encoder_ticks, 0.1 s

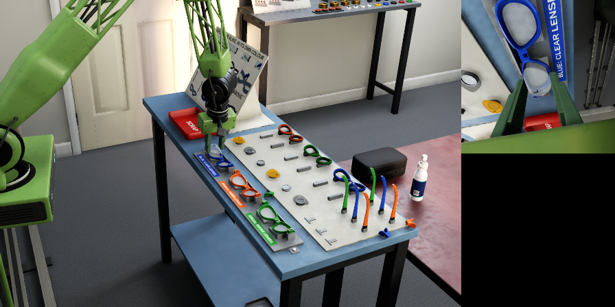R joints -11 41 127 44 16 47, 670 164 889, -3 19 -98, -98 -18 0, 36. Torso joints 699. Base. Camera 342 -1297 1705, 22 85 -49, 97 -25 1
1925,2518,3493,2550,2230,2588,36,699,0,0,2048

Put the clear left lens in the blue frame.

1925,2520,3493,2557,2228,2580,29,699,0,0,2048
